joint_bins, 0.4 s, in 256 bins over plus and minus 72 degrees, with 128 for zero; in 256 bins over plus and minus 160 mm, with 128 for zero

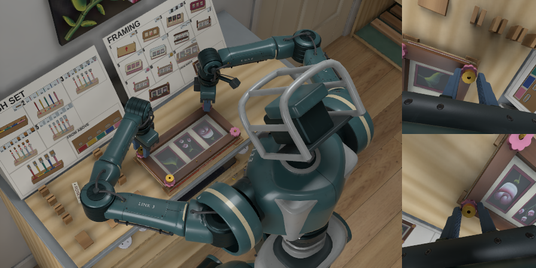R joints 83 32 -86 98 -96 91 -161, 464 -115 70, -1 0 -100, -72 70 0, 31. L joints 86 39 -90 100 -94 88 158, 465 158 70, 0 1 -100, 99 12 0, 31. Torso joints 383. Base. Camera -326 693 1588, 39 -39 -83, -67 -74 3

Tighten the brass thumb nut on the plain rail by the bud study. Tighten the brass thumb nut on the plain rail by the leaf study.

128 128 128 128 128 128 127 29 128 128 128 128 128 128 127 29 128 128 128 128
